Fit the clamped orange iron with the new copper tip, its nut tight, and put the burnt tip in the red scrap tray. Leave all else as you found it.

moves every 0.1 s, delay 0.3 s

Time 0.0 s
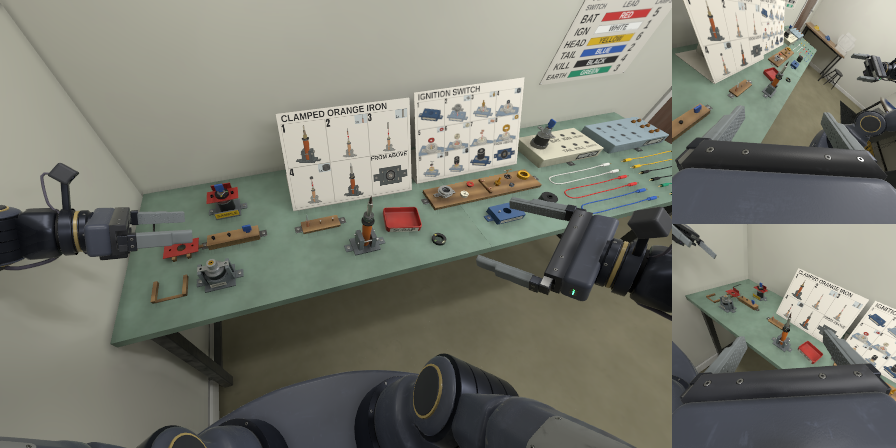C550 R563591322432534565559472576110e556541229 L433600330584538539553456428110e411540245

hold
B501496500
B505484500
B510469500
B514456500
R504501502 L504499502 B516448499
B517444499
B517445499
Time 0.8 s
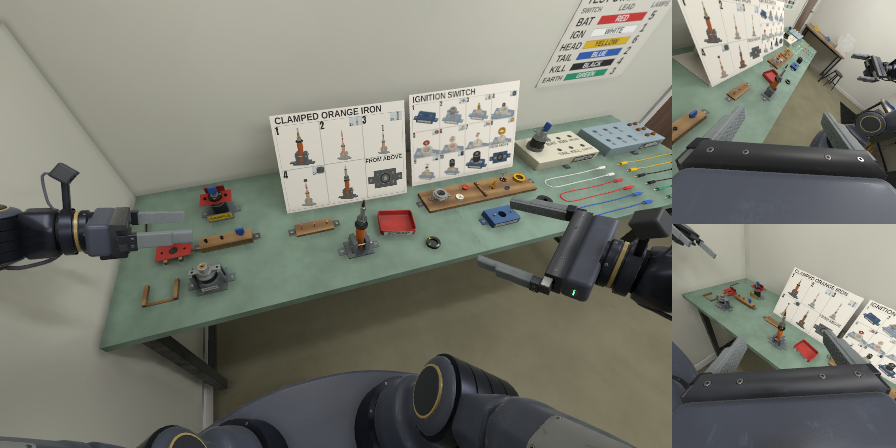C550 R564591322432534565559472576110e557541229 L434600331584538539553456428110e411540245

B515453500
B512463500
B507478500
hold
L497500497
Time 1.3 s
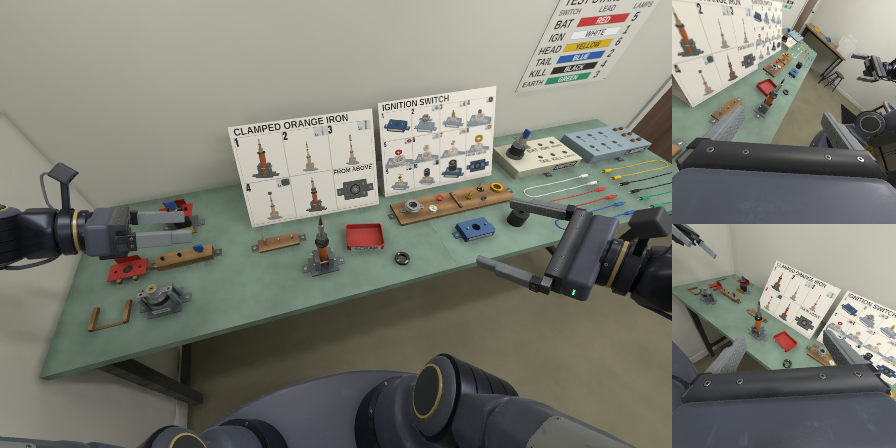C550 R563592321432534565559472576110e555541228 L433600330584538539554456428110e410540244

hold
hold
hold
hold
hold
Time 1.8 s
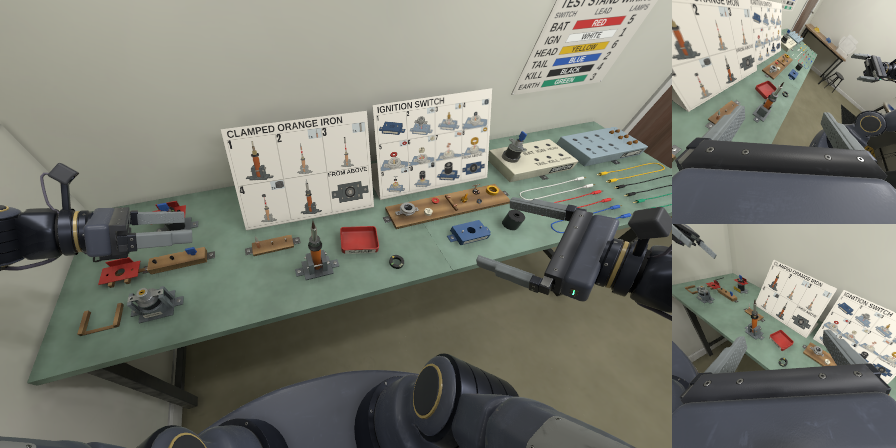C550 R563591322432534565559472576110e556541229 L433600330584538539553456428110e411540245

R487501505498498495460
R473503511495496491460
R461504516492495487460
R456505518491494485460
R454505518491493484460
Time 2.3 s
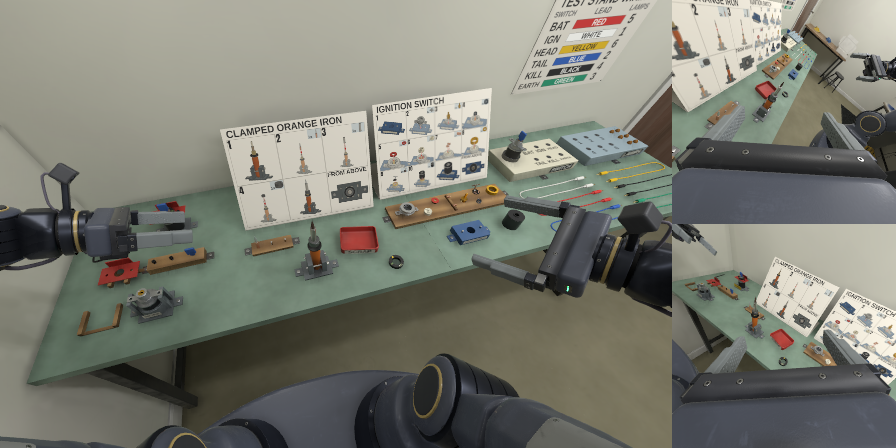C550 R558592324433540562555471578100e555541228 L433600330584538539553456428110e411540245

R455505518491493484500
R455505518492493484500
R456504519492494484500
R455504519491494484500
R456504519491493484500
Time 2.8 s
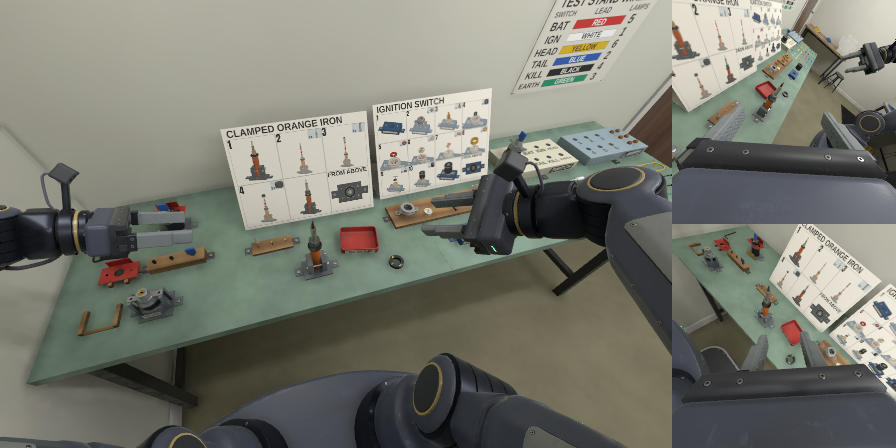C550 R535595333441567546537471588046e555540231 L433600330584538539553456428110e411540245

R456505518491493484500
R457504518491493485500
R461503516492494486500
R466501515493494488500e548516589
R467502515494495489500e535525598
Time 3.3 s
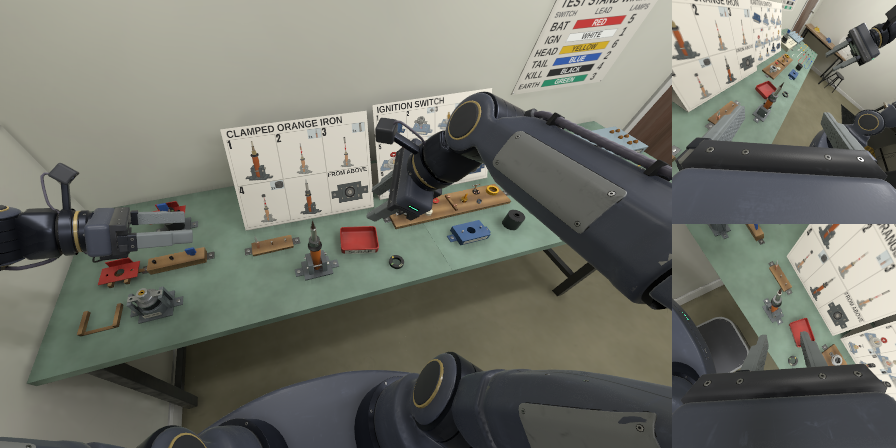C550 R512597343460587527518478596046e562535254 L433600330584538539553456428110e411540245

R464509515494495487500
R463516516493495485500
R465526514492494484500
R473533510492493485500
R484536505493494486500
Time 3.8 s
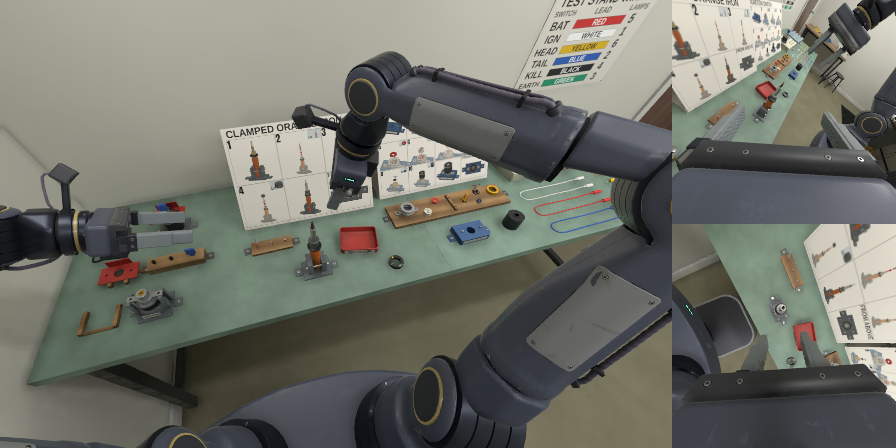C550 R494601351480597512504489599046e571546301 L433600330584538539554456428110e411540244

R494530502495495489500e477517527
R499517500
hold
hold
R501499499500500500500
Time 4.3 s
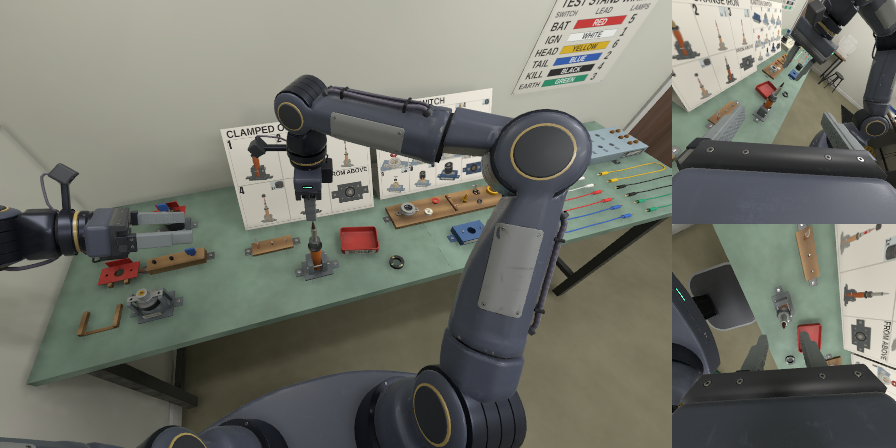C550 R486616354500600500494500600046e557556321 L433600330584538539553456428110e411540244

hold
hold
hold
hold
R501499498
R502498498
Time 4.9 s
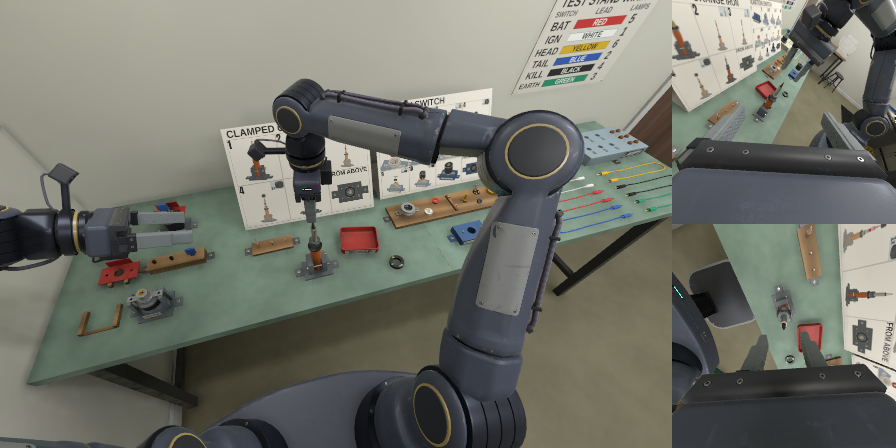C550 R486616354500600500494500600046e557556321 L433600330584538539553456428110e411540244

hold
R501499499
hold
R500500499500500500494
R501508499
R501520500
R501534500
R500542500e501512512
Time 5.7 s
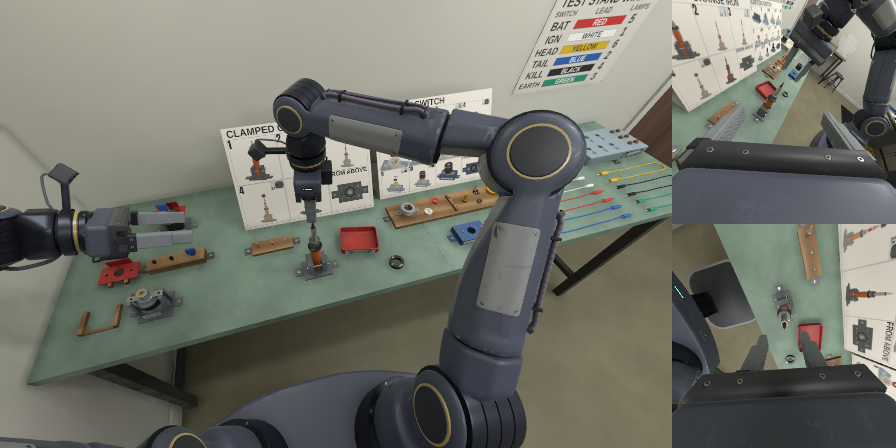C550 R486616354500600500494500600046e557556321 L433600330584538539553456428110e411540244

R500544499e501515514
R501541499
R501534499
R501525499
R500515499
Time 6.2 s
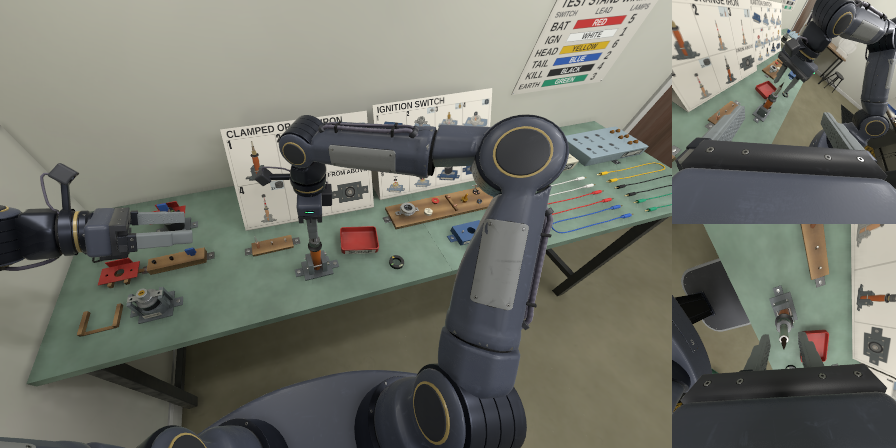C550 R486635354500600500494500600040e557561326 L433600330584538539553456428110e411540244

hold
R501500499
R501499499500500500460
hold
hold
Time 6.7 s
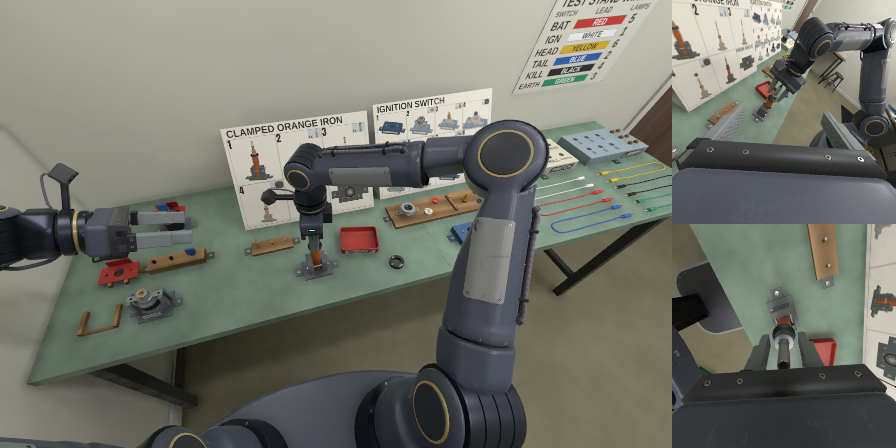C550 R486645354500600500494500600040e556563328 L433600330584538539553456428110e411540244

hold
hold
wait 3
R501499499500477500500e504507505
R501499499500454500500
R501499499500443500500e508515510
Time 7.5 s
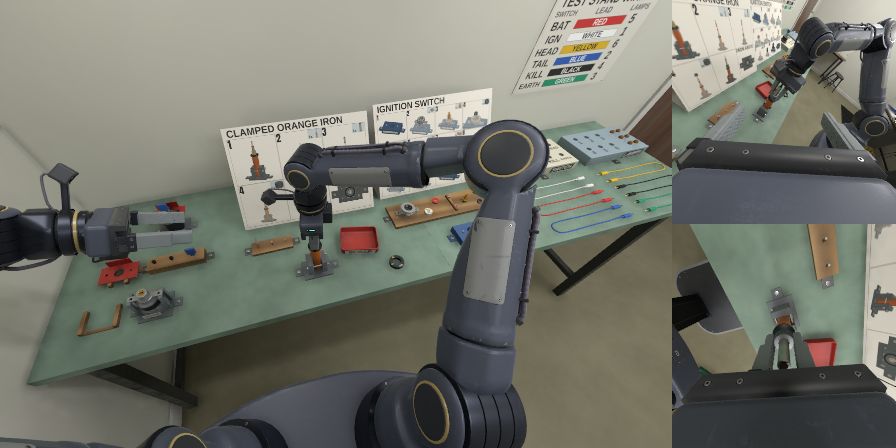C550 R486645354500600500494500600025e556563328 L433600330584538539553456428110e411540244

R501499499500442500500
R501499499500443500500e505516510
R501499499500442500500
R501499499499442500500e505516509
R501499499499442500500
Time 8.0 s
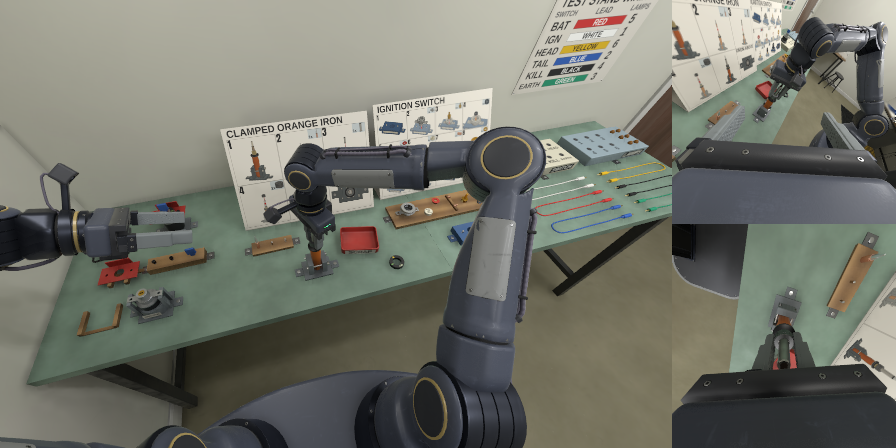C550 R486645354500600500423500564025e559570332 L433600330584538539553456428110e411540244

R501499499500441500500e504517509
R501499499500441500500
R501499499500443500500e503516508
R501499499500442500500
R501499499500443500500e502516507
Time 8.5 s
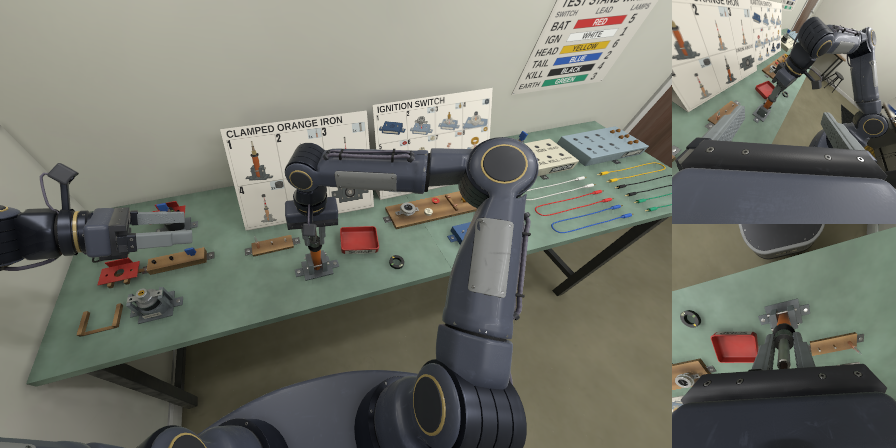C550 R486645354500600500406500467025e562577336 L433600330584538539553456428110e411540244

R501499499500442500500
R501499499500443500500e501515506
R501499499500443500500
R501499499500442500500e500515506
R501499499500442500500
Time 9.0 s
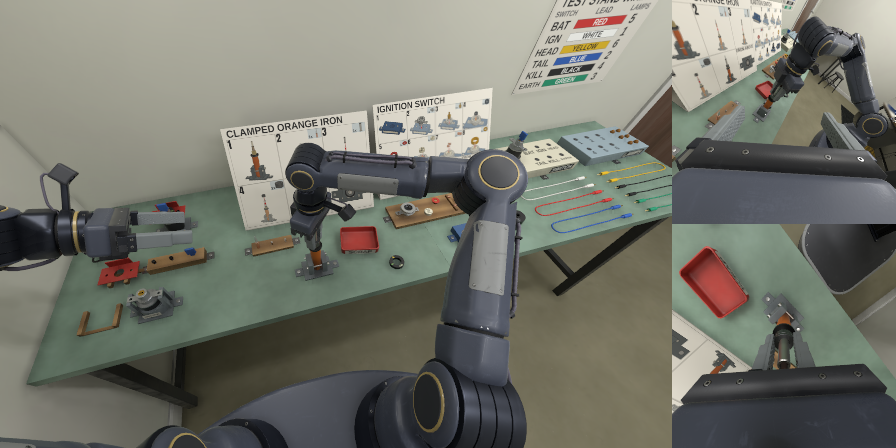C550 R486645354500600500480500402025e563585340 L433600330584538539553456428110e411540244

R501499499500441500500e500514505
R501499499500442500500
R501499499500442500500e499514505
R501499499500442500500
R501499499500442500500e499513504
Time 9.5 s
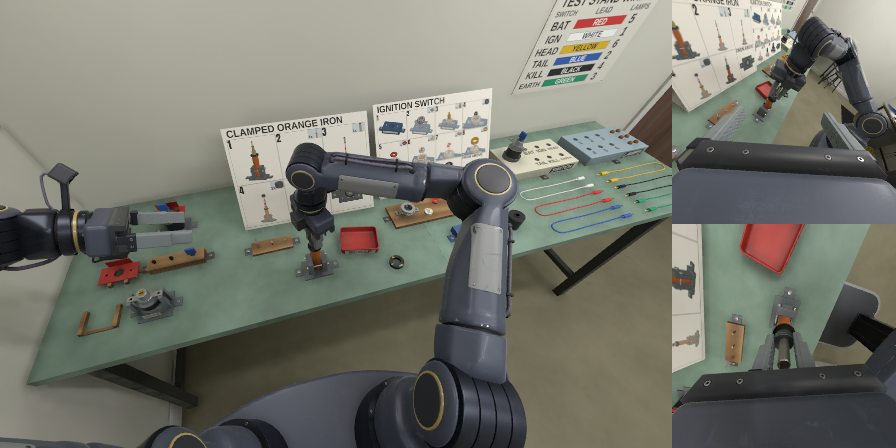C550 R486645354500600500573500432025e563591342 L433600330584538539553456428110e411540244

R501499499500442500500
R501499499500443500500e500498499
R501499499500443500500
R501499499500441500500
R501499499500445500510e499510503
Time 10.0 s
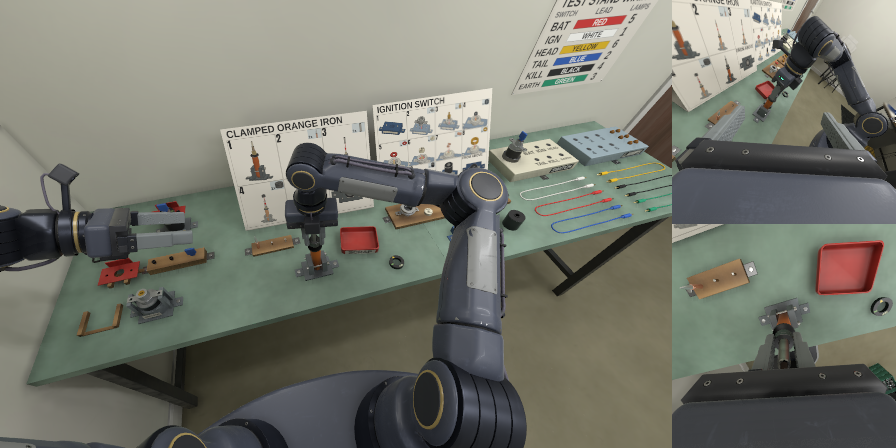C550 R486645354500600500596500527025e563596343 L433600330584538539553456428110e411540244

R501499499500464500509
R501499499500486500500
hold
hold
hold
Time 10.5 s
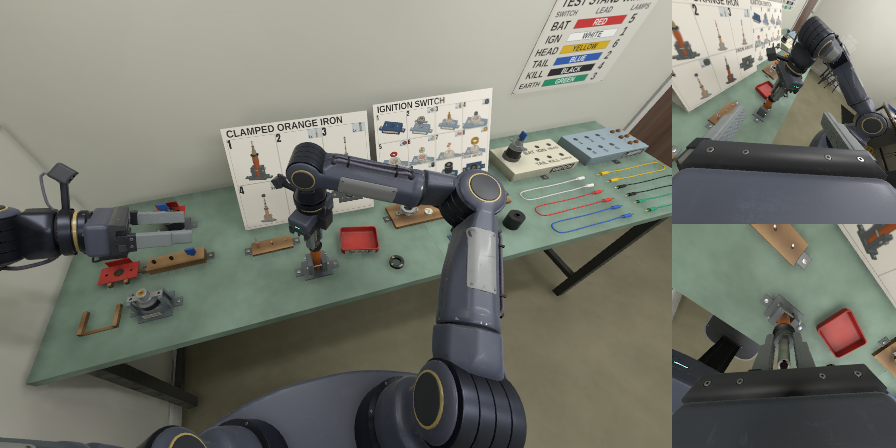C550 R486644354500600500545500589025e563597344 L433600330584538539553456428110e411540244

R500500500500504500500
R500500500500523500500
R501499499500544500500e501493498
R501499499501556500500
R500500499501558500500e501490497
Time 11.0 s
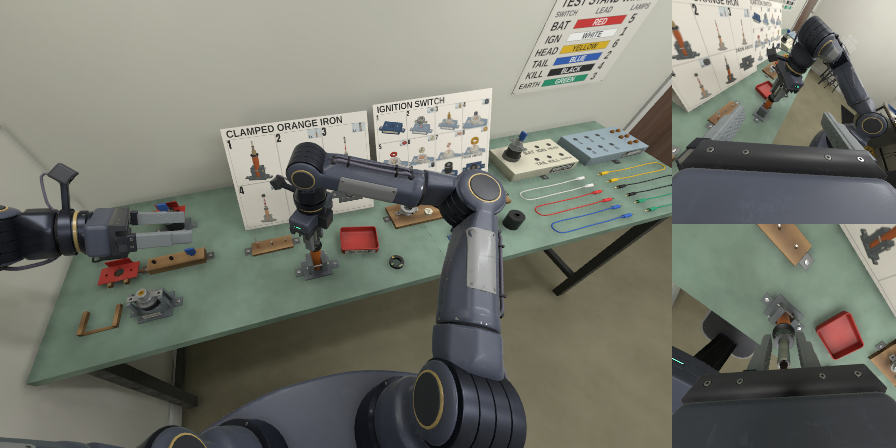C550 R486645354500600500549500587034e562596344 L433600330584538539553456428110e411540244

R500499499500559500500
R500499499500558501500e501490497
R501499499500557500500
R501500499500559500500e500489496
R501499499500558500500
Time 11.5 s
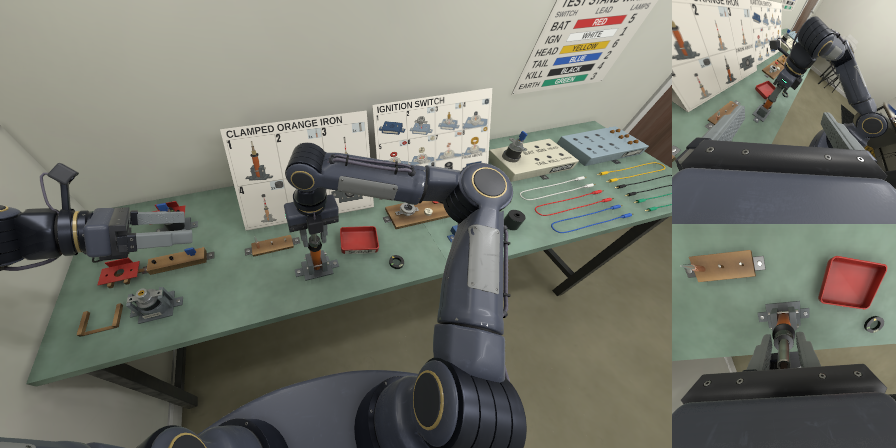C550 R486645354500600500600500507034e563591342 L433600330584538539553456428110e411540244

R501499499500558500500e499489496
R500499499500559500500
R500499499500559500500e498488495
R501499499500559500500
R501499499500559500500e498487494
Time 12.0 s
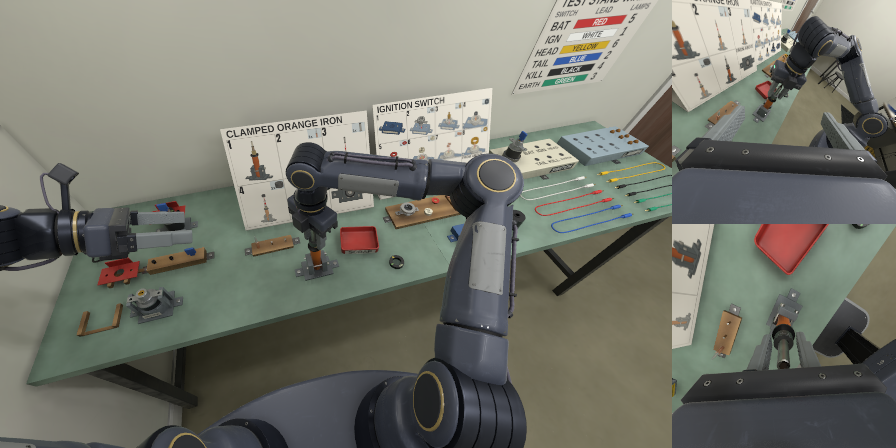C550 R486645354500600500557500418034e563584339 L433600330584538539553456428110e411540244

R500499500500558500500
R500499499500557500500e496487494
R501499499500558500500
R501500499500559500500e497487493
R501499499500559500500
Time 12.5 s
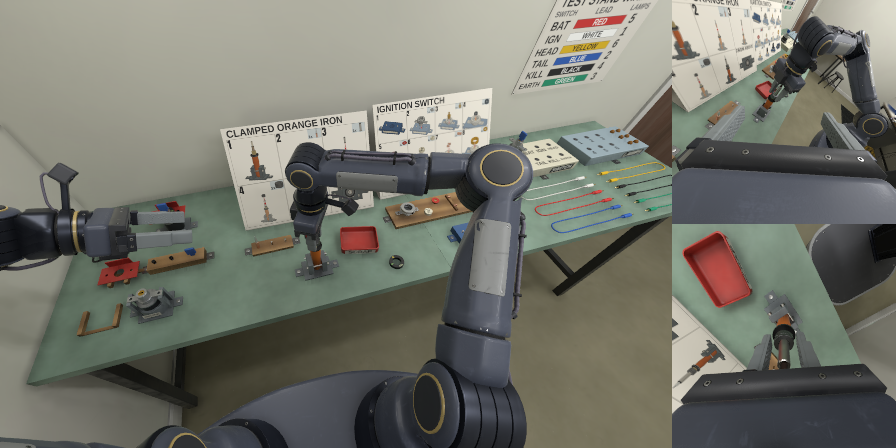C550 R486645354500600500458500409034e561577336 L433600330584538539553456428110e411540244

R501499499500557500500e495487493
R500499499501559500500
R500499499501558500500e494487493
R500499499500559500500
R501499500500555500500
